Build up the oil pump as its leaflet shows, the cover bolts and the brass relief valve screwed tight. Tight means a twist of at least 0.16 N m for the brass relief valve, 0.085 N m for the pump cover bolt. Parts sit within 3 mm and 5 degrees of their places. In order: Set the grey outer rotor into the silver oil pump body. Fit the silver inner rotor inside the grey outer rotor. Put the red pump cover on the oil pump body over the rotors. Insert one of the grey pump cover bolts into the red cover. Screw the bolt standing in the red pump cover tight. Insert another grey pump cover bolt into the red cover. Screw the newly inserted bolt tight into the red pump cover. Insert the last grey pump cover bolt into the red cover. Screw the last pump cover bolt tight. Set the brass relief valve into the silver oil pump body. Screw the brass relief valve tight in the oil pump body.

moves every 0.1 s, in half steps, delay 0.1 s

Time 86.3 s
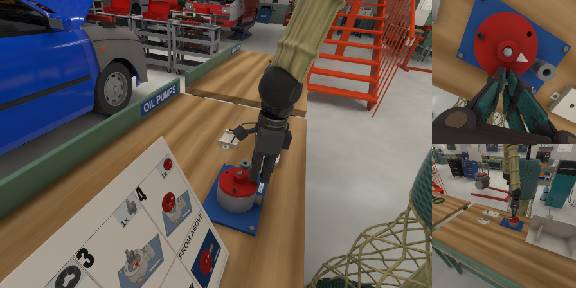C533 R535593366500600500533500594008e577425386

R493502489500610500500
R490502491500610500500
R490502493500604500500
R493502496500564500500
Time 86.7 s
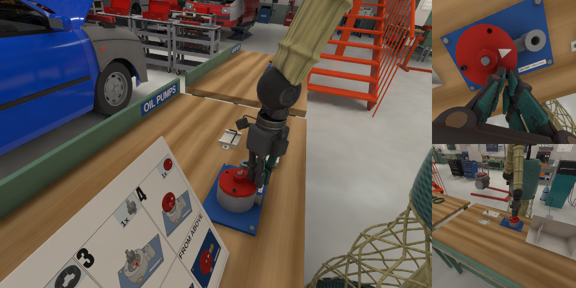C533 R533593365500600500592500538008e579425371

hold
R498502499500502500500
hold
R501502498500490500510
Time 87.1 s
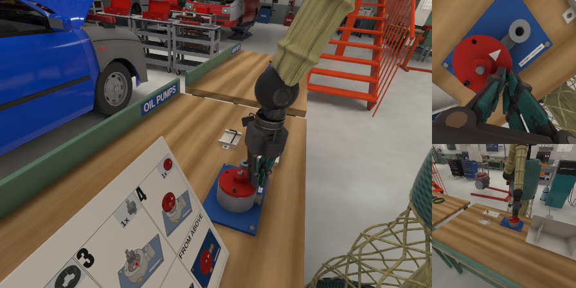C533 R533593364500600500598500520008e579425369

R506502502500448500508
R512502503500404500500e489498564
R510500507498384499500e487498578
R507498511498380501500e488500576
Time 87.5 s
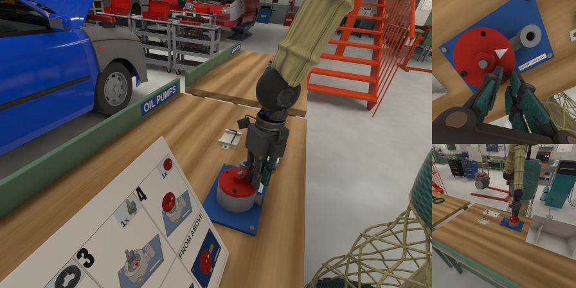C533 R534594365500600500578499563016e578425379

R507500511499382502500e488504576
R505500510500382500500
R500500513500382500500
R498500514500382500500
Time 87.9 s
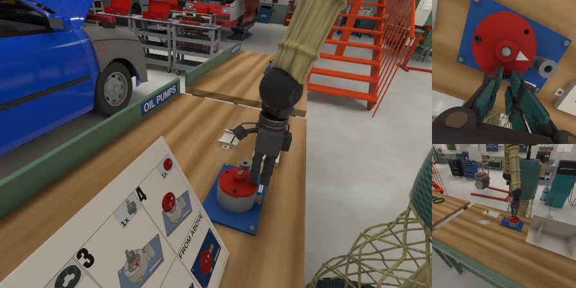C533 R535593367500600500499500600016e575426397

R497500512500384500500
R493500508500384500500
R491500508500382500500e485536600
R489500507499382502500e484544602
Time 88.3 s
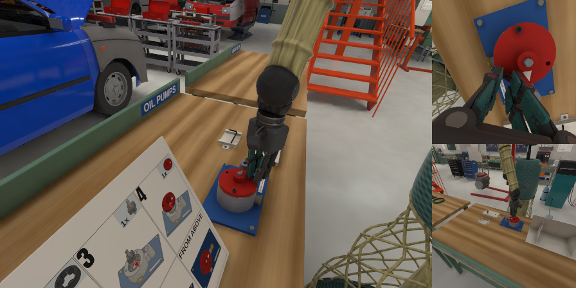C533 R534594370501600500422501562016e572433418

R488500505499384502500e485550600
R487500500500392500490e487550586
R492500500500430500500e492534550
R498500499500480500500e499508512
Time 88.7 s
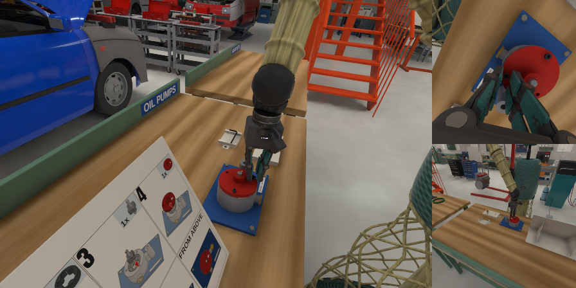C533 R531594371500600500401500485011e569442435

R505500497500542500500
R511500497500590500500e510460432
R512500495502612501497e512452410
R512500493502618501497e513454400
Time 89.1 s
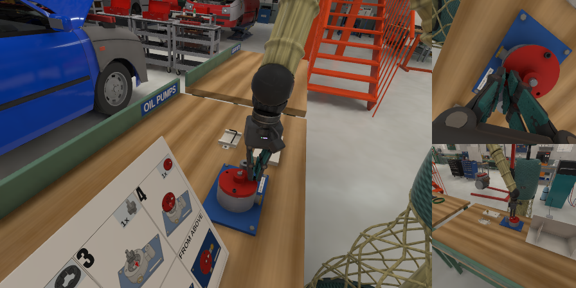C533 R533594371500600500403500524008e571435423

R509500490500620500497e514460396
R508502488501620498500
R504502487501620498500
R502502486500618500500
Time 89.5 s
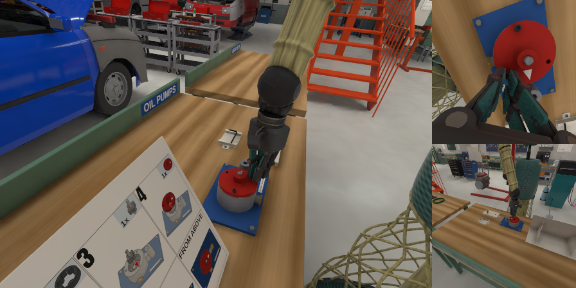C533 R535594369500600500459500591008e574427401

R498502487500618500500
R496502486501620498500
R493502488500620500500e510496426
R491502489500618500500
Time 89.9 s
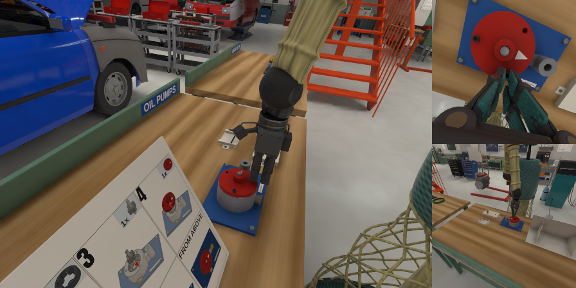C533 R535594366501600500545500589008e577425384

R488502492500618500500
R487502494500614500500
R490502497500576500500
hold
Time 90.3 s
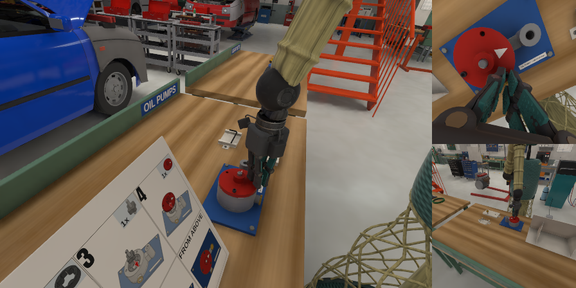C533 R533594364501600500597500526008e579425371

hold
R505502504501450502508
R511502505501400502500
R510502507500382500500e487500573
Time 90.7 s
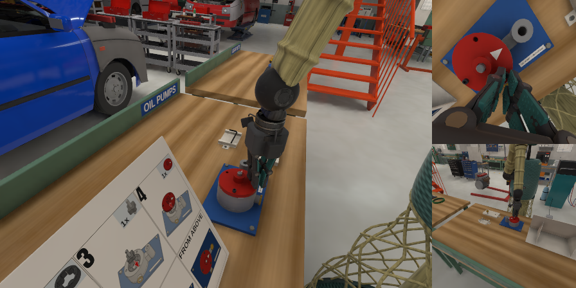C533 R533593364500600500590500544014e578425375

R507502511501382498500
R505500512500382500500
R505500510500382500500
R503498511500382500500
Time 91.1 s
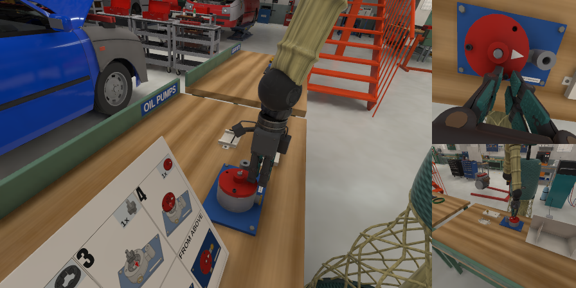C533 R535594367500600500522500598016e575426392

R499500512500382500500e487518594
R496500513500382500500e484524602
R493500510500382500500
R491500508500384500500
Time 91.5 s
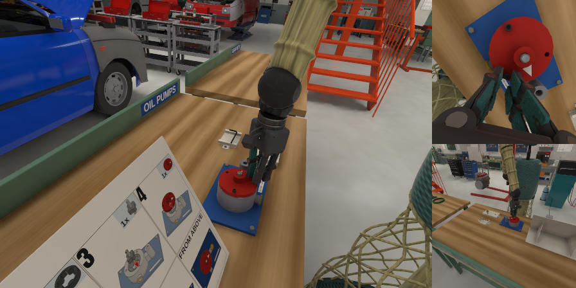C533 R534594369500600500437500578016e572431413

R490500505500384500500
R488500505500386500500e486550598
R487500502500392500490e486552588
R492500500500428500500e492534554
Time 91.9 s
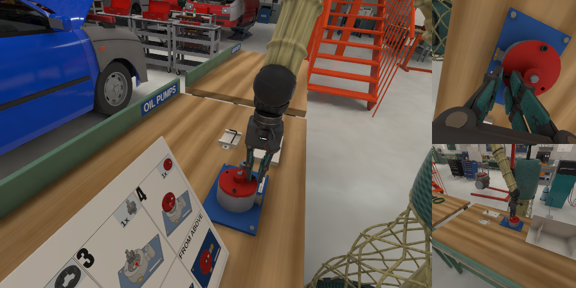C533 R532594371500600500400500502016e569441434

R499500498500476500500
R505500497500536500500
R511500497500586500500
R514500496500612500500e514450412
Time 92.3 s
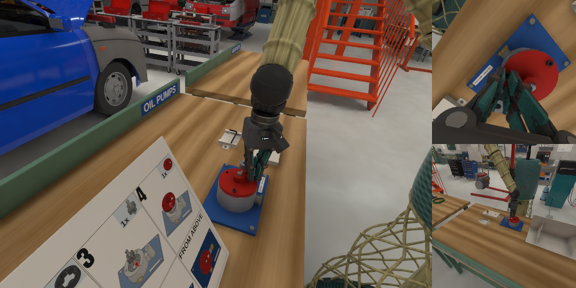C533 R532594371500600500400500501008e570439429

R513500491500618500500e514452402
R512500489500620500500e514458396
R510500488501620498497e514466396
R506500487501620498497e513474401
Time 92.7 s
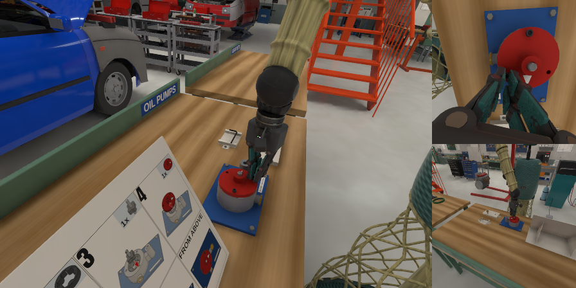C533 R535594369500600500438500578008e573429408

R502500486501618498497e511480405
R500500485500618500497e512486412
R498500487500618500500
R493502488500618500500
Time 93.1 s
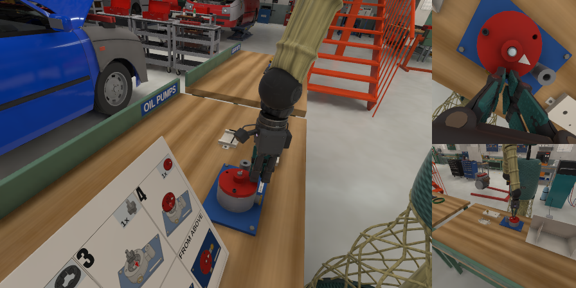C533 R535594367500600500523500597008e576426389

R491502489501618498500
R490502491500618500500
R490502493500614500500
R493502496500578500500e506504458
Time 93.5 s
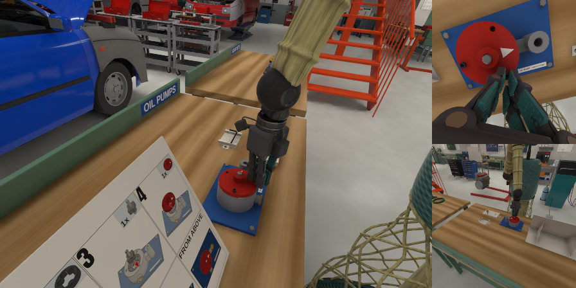C533 R533594364500600500590500543008e578425373

R496502499500530500500e500502485
hold
hold
R506502502500450500508
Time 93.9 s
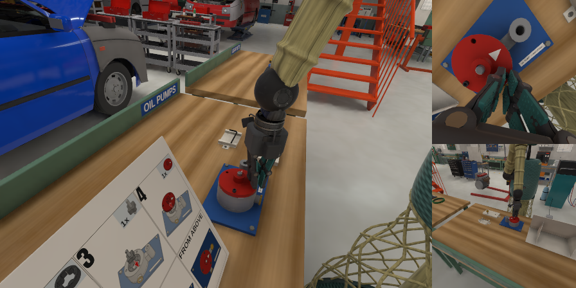C533 R533594364500600500598500520008e579426371

R511502505500400500500e491498558
R512502510500380500500e487500573
R507500511499380502500e489500574
R505498510499380502500e488504576
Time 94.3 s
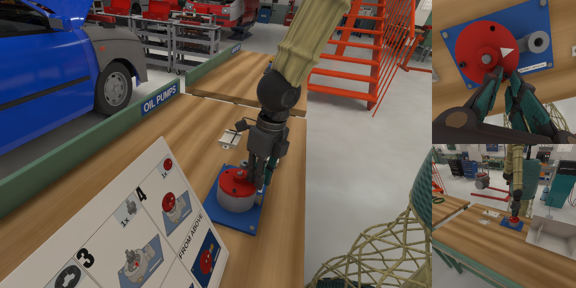C533 R534594366500600500562500579016e576425385

R505500510500382500500
R502500513500382500500
R499500512500382500500
R497500512500384500500e486524596
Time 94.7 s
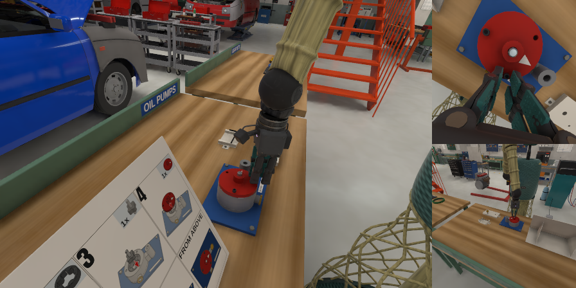C533 R535594368500600500477500597016e574428402

R493500510500384500500e486532604
R491500510500384500500e484540604
R488500507500382500500e485544600
R489500503500384500500e487550594
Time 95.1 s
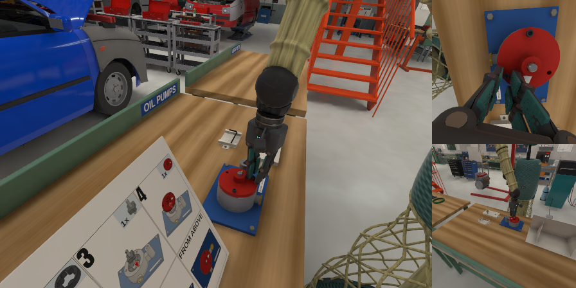C533 R533594370500600500410500544016e570436425

R489500501499392502490e488550582
R492500500499430502500e493532550
R498500499500476500500
R505500497500536500500
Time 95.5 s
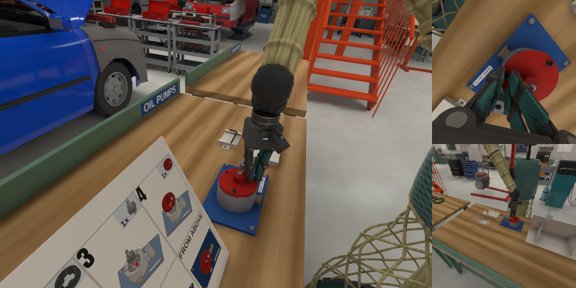C533 R531594371500600500402500481008e569443437

R511500497500586500500
R514500496500612500497e511452414
R513500491501620498497
R511500491501620498497
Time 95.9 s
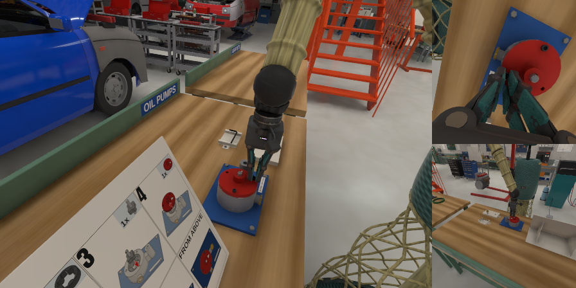C533 R533594370499600500410500543008e571434420

R510500488501620498500
R506500487501620498500
R502500486501620498500e511480405
R500502485500620500500e512486412
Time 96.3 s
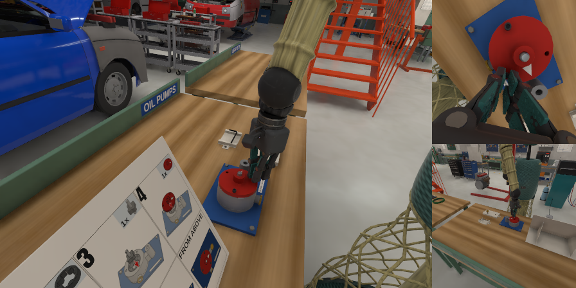C533 R535594368500600500478500597008e574427398

R498502487500618500500e512490418
R493502488500618500500e511494422
R491502489501620498500e510498426
R490502491500618500500e508500429
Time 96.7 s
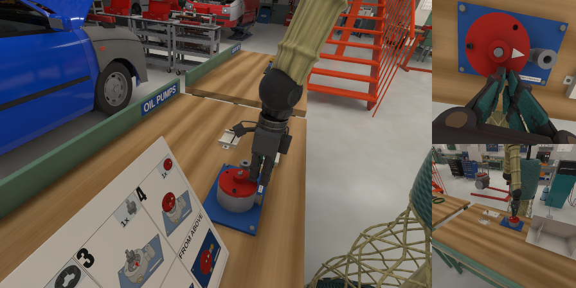C533 R535594365500600500562500578008e577425381

R490502493500616500500e509502434
R493502496500578500500e505504456
R496502499500532500500e502502480
hold
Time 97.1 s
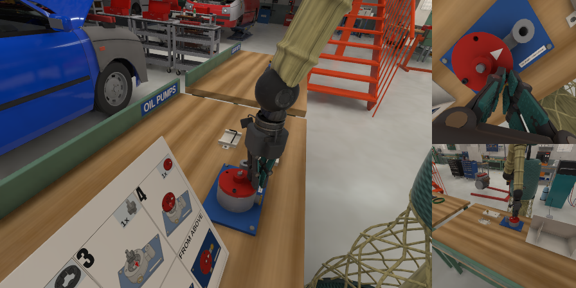C533 R533594364500600500598500521008e578426372

hold
R506502502500448500508
R511502505500400500500e491498558
R512502508500380500500e487500571
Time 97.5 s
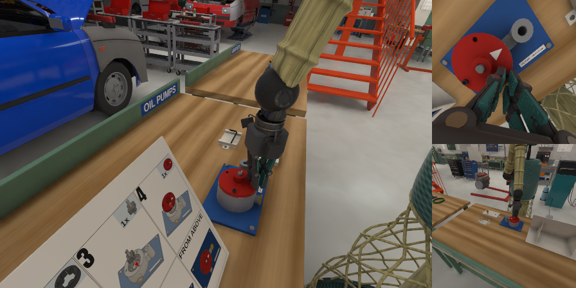C533 R533594364500600500590500543015e578425377

R507500511499380502500e489502574
R505498510500380500500e488504576
R505500510500382500500e487510580
R502500513500382500500e488512584
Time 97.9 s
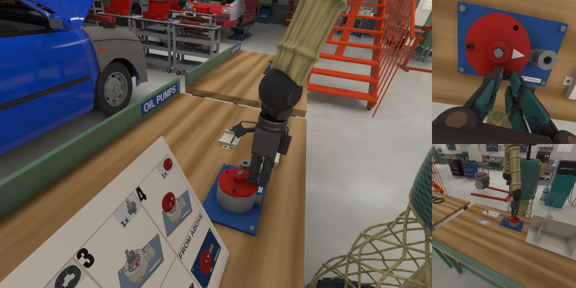C533 R535594366500600500521500598016e575426394

R498500514500382500500e486518590
R496500513500384500500e486526596
R493500510500384500500e484532602
R491500508500384500500e484540602
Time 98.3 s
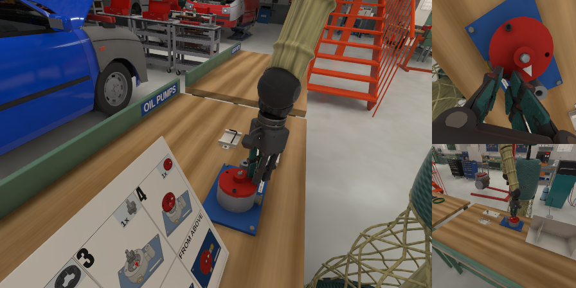C533 R535594369500600500437500578016e572432415

R489500507500384500500e485546600
R489500503500384500500e487550592
R487500500499392502490e489548580
R492500500499428502500
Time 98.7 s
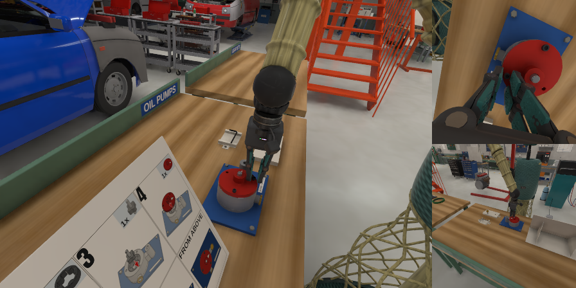C533 R532594370500600500400500502016e569442435

R498500499500476500500
R504500499500536500500
R511500497500586500500
R514500496500612500500e512452416
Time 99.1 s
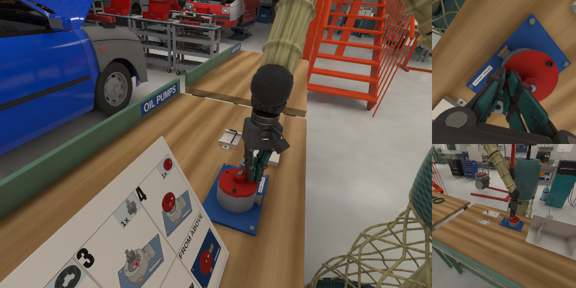C533 R532594371500600500400500501008e570439430

R512500493501618498500
R511500491501620498500
R510500488501620498500
R506500487501618498500
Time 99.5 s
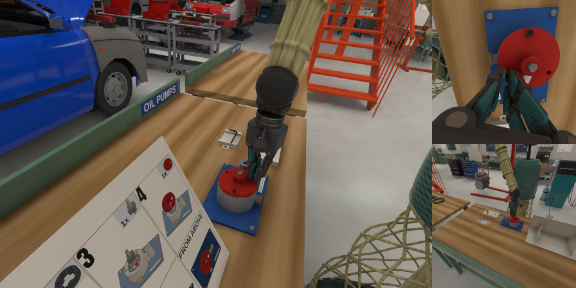C533 R535594369500600500438500578008e573430409

R504500487501618498500e513478408
R500502485500620500500e511484414
R498502485500618500500
R496502486501618498500
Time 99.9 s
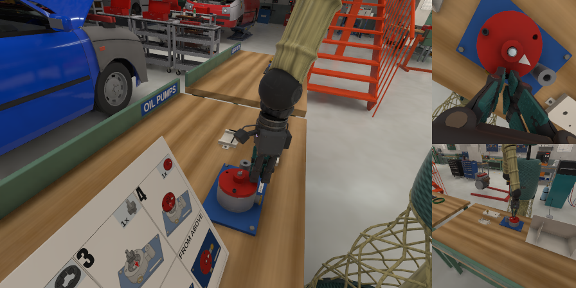C533 R535594367500600500523500597008e576426390

R493502488501618498500
R490502491500618500500
R490502493500614500500
R493502496500578500500
